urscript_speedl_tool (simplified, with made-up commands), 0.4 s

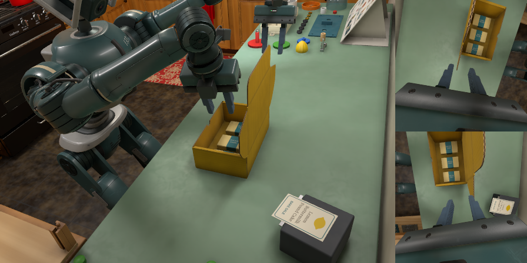R 0 408 615, 15 96 25, 96 -7 -28, 36. L 167 426 916, -12 95 -29, -92 0 39, 35. Base. Camera 675, -8 61 79, 99 12 0

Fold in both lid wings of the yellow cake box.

right: speedl(in_tool([-0.017, 0.071, 0.035, 0.07, 0.06, 0.26]), a=5)
right: rq_move(172)
left: speedl(in_tool([-0.002, 0.000, 0.018, 0.00, 0.00, 0.00]), a=5)
left: rq_move(173)
set_base([0.000, 0.000, 0.000])
